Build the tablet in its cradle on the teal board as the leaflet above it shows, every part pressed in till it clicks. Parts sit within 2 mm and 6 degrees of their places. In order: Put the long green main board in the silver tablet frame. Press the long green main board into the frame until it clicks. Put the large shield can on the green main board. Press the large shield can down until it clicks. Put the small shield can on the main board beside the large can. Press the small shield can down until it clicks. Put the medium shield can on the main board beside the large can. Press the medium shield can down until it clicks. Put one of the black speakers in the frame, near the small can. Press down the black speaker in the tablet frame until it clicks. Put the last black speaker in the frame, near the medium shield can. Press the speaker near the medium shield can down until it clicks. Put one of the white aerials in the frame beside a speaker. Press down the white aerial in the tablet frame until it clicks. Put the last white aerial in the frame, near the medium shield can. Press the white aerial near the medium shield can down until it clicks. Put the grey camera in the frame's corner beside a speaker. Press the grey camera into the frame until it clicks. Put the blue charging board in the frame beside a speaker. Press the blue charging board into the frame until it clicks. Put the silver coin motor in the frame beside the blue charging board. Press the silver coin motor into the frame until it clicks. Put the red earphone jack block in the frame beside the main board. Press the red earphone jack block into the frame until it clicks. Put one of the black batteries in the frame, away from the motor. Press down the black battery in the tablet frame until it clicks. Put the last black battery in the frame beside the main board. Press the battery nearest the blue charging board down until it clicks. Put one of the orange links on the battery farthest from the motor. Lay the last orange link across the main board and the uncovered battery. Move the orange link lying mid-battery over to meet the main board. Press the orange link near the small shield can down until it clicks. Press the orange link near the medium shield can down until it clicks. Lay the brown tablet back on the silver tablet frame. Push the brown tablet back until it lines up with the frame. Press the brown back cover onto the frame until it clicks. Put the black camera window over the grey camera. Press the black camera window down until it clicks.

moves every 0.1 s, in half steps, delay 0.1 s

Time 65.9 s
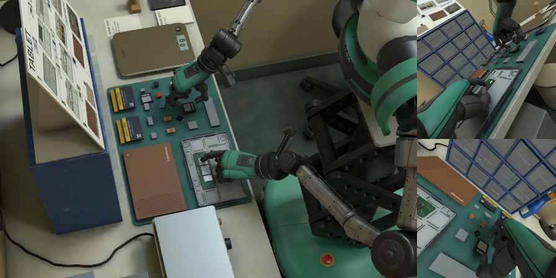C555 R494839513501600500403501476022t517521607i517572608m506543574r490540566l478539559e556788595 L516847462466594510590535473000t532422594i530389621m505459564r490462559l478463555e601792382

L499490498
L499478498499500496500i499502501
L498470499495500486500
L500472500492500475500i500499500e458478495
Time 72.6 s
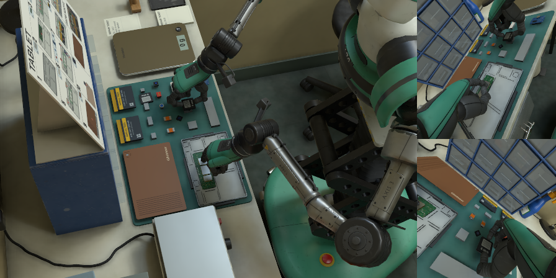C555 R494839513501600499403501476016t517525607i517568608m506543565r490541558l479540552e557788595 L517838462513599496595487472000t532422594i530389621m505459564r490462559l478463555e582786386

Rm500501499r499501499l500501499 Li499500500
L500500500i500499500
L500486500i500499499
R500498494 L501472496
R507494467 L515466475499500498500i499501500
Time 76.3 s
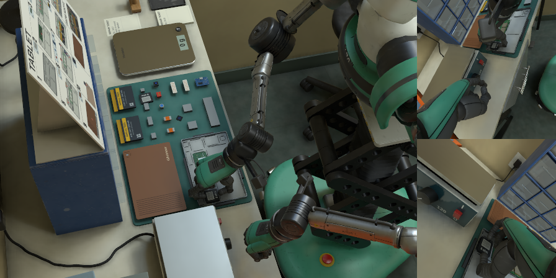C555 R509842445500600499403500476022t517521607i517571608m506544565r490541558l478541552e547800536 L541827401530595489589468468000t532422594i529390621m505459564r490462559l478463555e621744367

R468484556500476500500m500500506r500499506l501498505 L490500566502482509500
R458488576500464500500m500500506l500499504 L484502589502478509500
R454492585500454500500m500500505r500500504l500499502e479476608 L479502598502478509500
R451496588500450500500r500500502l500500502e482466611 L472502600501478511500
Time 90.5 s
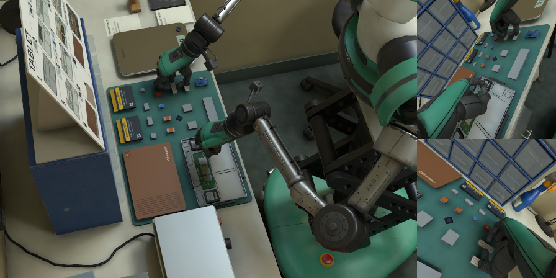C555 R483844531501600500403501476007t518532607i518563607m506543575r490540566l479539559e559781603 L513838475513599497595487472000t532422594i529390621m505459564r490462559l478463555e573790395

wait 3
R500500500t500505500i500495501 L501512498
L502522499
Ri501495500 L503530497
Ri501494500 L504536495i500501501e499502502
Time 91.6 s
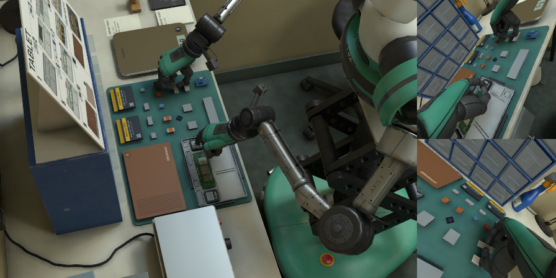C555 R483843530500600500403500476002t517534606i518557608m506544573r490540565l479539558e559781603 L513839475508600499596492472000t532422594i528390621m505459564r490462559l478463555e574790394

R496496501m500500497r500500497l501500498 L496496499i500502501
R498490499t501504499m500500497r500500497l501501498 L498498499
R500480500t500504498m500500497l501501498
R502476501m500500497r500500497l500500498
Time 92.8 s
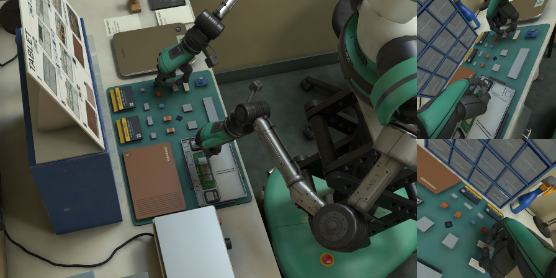C555 R484838524501600500403501476002t518534606i519557608m506545564r490541558l479541552e557782600 L513836474513599496595486472000t532422594i528391622m505459564r490462559l478463555e572789394

R522494406e467534445 L527470447497502495500
R523498401500502500500e466534437 L539476426498502493500
R521498402 L544482415498502493500
R523500403 L543488410500502494500
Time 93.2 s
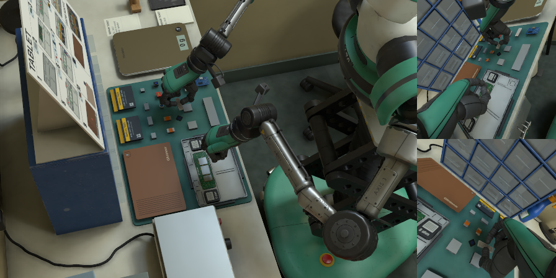C555 R489838504501600500403501477002t518534606i519557608m506545564r490541558l479541552e550790587 L521831460517598495594482472000t532422594i529390621m505459564r490462559l478463555e581782383

R523500403 L542490408498502493500
R521500402 L540492407498502491500
R523502403e477518419 L538492407498502491500
R523502403 L536494406498502493500
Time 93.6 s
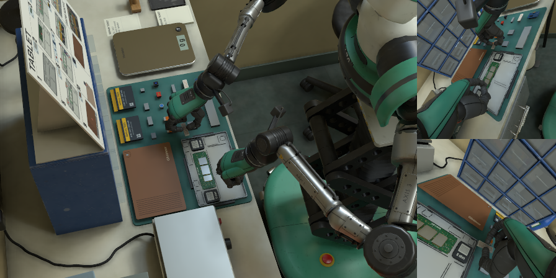C555 R492838485501600500403501477002t518534606i519557608m506545564r490541558l479541552e544795570 L528829443521598493593478470000t532422594i529390621m505459564r490462559l478463555e597770371

R523502403 L534494406498502493500
R523504403 L532494405498502493500
R522504404 L532496405498502493500
R522506404e497498412 L529498402498502493500
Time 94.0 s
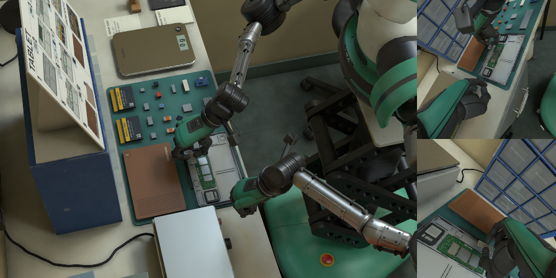C555 R497839465501600500403501477002t518534606i519557608m506545564r490541558l479541552e542798551 L536828422525596491591474469000t532422594i529390621m505459564r490462559l478463555e612755367

R522508406e501494413 L526498406498502493500
R517512422499502502500e506494427 L520498420498502493500
R513514444 L514498442498502493500
R507510473 L507498469
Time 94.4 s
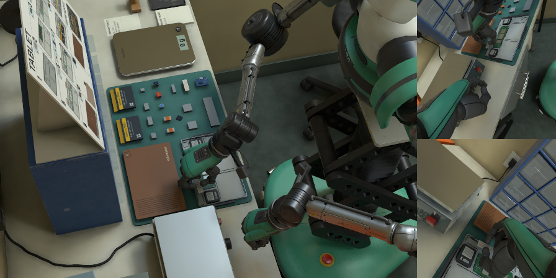C555 R501841445500600501403500478002t518534606i519557608m506545564r490541558l479541552e543796535 L541827403529595489589469468000t532422594i529390621m505459564r490462559l478463555e620745367

R502502492 L503500488
R500500500498500499500
hold
hold
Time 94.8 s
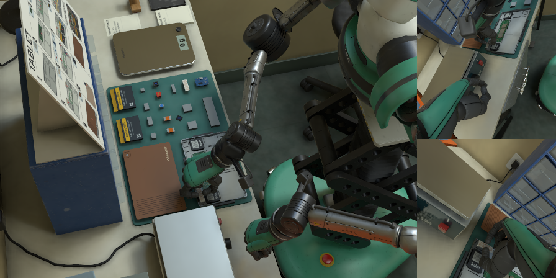C555 R501842444500600500403500478002t518534606i519557608m506545564r490541558l479541552e544797534 L542827401530595489589468468000t532422594i529390621m505459564r490462559l478463555e621744367

R499504502
R499510502
R499510502t501505498r499501500
R500506500
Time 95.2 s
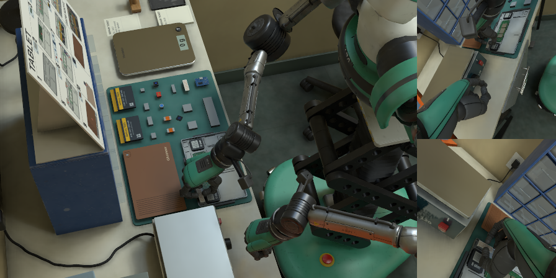C555 R501843444500600500403500478002t518534606i519557608m506545564r490542558l479541552e544797534 L542827401530595489589468468000t532422594i529390621m505459564r490462559l478463555e621744367

hold
hold
Rt501503498i500497499
R500502500t500501500i500499500 L498500501
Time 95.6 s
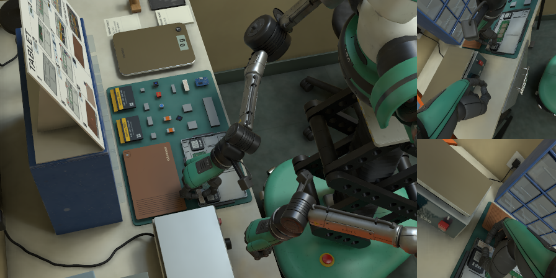C555 R501844444500600500403500478002t518534607i519557608m506545564r490542558l479541552e544797534 L542827401530595489589468468000t532422594i529390621m505459564r490462559l478463555e621744367

Rt500499500i500501500
R502500501t500499500i500502500 L500498500
R502490501t500498500i500503500
R501478504t500497500i500503500 L501500504502498501500
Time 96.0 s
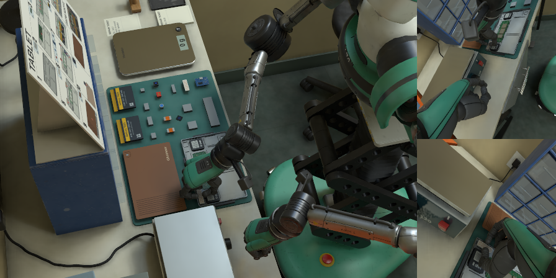C555 R502843444500600500403500477004t518533607i519558608m506545564r490542558l479541552e544797534 L541827401530595489589468468000t532422594i529390621m505459564r490462559l478463555e621745367

R495476532i500504500m500499503r500500502l500499502 L496500530501492502500
R491482564t499500500i499503500m500500506r500500503 L490500559502486507500
R489490586m500500506r500500504l500499505 L485500579502482509500
R488492596m500500506r500500504e495502592 L479500585502482509500
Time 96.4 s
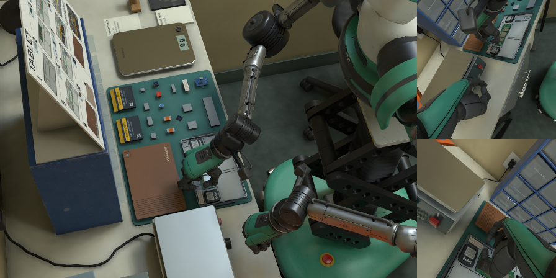C555 R500839456500600499403500478007t518531607i518562608m506544570r490542561l478540555e543798545 L539827412527596493593472476000t532422594i529390621m505459564r490462559l478463555e617749366

R489494601m500499504r500500502l501499504e501496596 L472502586502482509500
R487494600m500500502r500500502e507492595 L467502582502482509500
R488496598m500500501e512490592 L460504578502482509500e432566514
R488498598501498498500m500500501l500500501e516486592 L451506572500482508500
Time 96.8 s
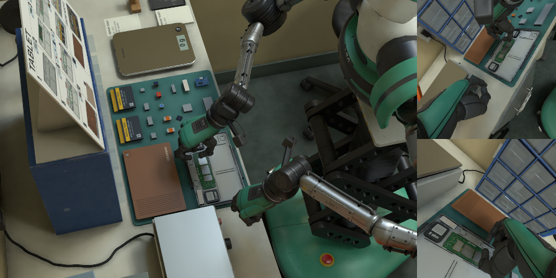C555 R498838474500600499403500478007t517532607i518562608m507543573r490542564l479539559e544797566 L533828428523597497596477487000t532422594i529390621m505459564r490462559l478463555e605762368

R487498600r500499501e521480591 L440508560500482508500
R487498600 L437514547500482508500
R489500601r500499501 L448520531499482510500
R489498599r500499501 L462524517499482510500
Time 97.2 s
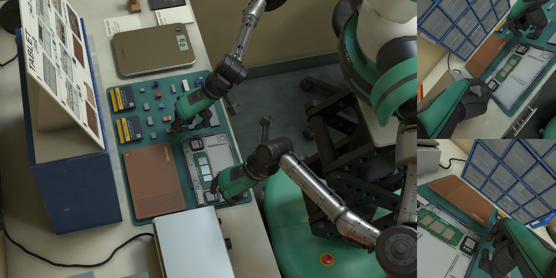C555 R495838498501600499403500477006t517532607i518562608m507543574r490541565l478539560e550792585 L520831440517599500599483502000t532422594i529390621m505459564r490462559l478463555e591775375

R489498599 L482516505
R488500598
R487502600500498500500e537446570
R490504597e536444564
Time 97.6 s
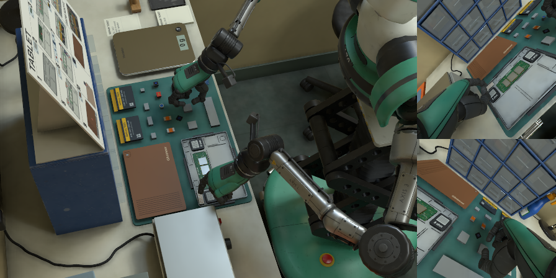C555 R493838520501600499403501476006t517532607i518562608m507543574r490540566l478539560e558783601 L517833441514599501599486506000t532422594i529390621m505459564r490462559l478463555e590777376

R490504580e530454548 L500500500
R494508559
R495506532
hold
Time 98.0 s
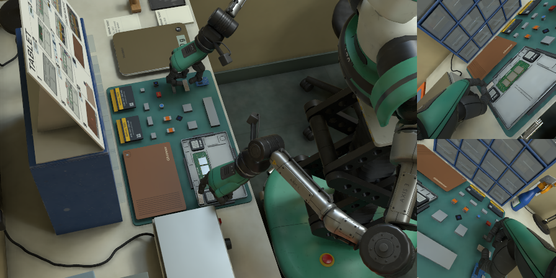C555 R492839532501600499403501476006t517532607i518562608m507543574r490540566l478539560e563776608 L517833441514599501599486506000t532422594i529390621m505459564r490462559l478463555e590777376

hold
R500498500
R500500500 L500502500
R500512500 L501514498
R500524500 L502526499
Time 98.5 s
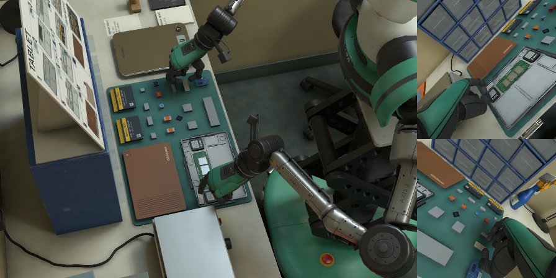C555 R491839533501600499403501476006t517532607i518562608m507543574r490540566l478539560e563776608 L517834441514599501599486506000t532422594i529390621m505459564r490462559l478463555e590777376

R500522500 L502526501500498500500
R502514501 L500518500
R502506501 L500510500
hold
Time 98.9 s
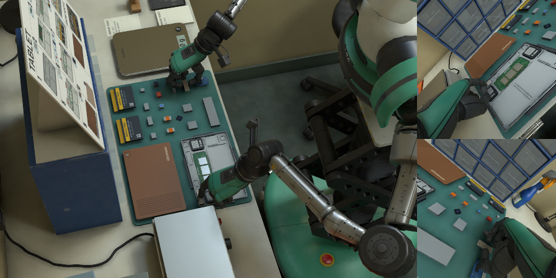C555 R492844533501600499403501476006t517532607i518562608m507543574r490540566l478539560e563777607 L517838441513599501599487507000t532422594i529390621m505459564r490462559l478463555e591779377

hold
Rt500503500i500497500 L502514499
Rt500505500i500495500 L502522499
L504530499i501500500
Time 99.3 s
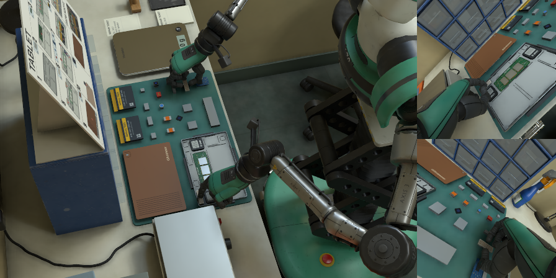C555 R492843533501600499403500476003t517534607i518560608m507543574r490540566l478539560e563777607 L517839441511599501599489507000t532422594i528390621m505459564r490462559l478463555e591779377

R498502499i500495500 L503536497
Rt500497499i500499499 L503536497
Rt501500498i501497498m500500499r500500499l501500499 L503530497
Rt501502498i501497498m500500497r500500497l501500497 L501514496i502501500
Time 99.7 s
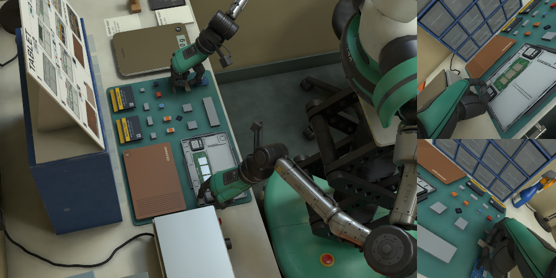C555 R492843533500600499403500476001t517534606i518558608m507543574r490540566l478539560e563777607 L517840441507600502599493507000t532422594i528389621m505459564r490462559l478463555e593779377

Ri501496499 L499498498
R496496499t500503499m500500497r500500497l501500497 L497494497i502502501
R498488499t500504499m500500497r500500497l501500497 Li501502501
R500480500i500496498m500500497
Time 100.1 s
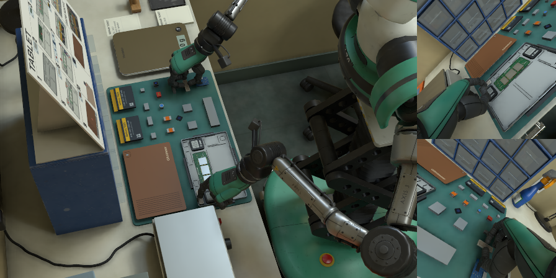C555 R491843533501600499403501476001t518534606i519557608m507543570r490540562l479539556e563777608 L517839441512599501599488507000t532422594i529390621m505459564r490462559l478463555e591779377

R502476501t500505498m500500497r500500497l500501498 L502502501
R500484500
Rm500500497r500501498l500501499
hold
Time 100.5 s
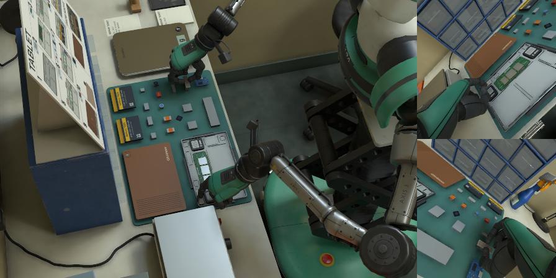C555 R491840533501600499403501476001t517534607i518557608m507543566r490540559l479540553e563776608 L517838441513599501599487507000t532422594i530390621m505459564r490462559l478463555e591779377

Li500502501
R500498494m500501499r500501499l500501499 L502500501
R501494465 L502488501
R504490433 L502474499501502498500i499502501
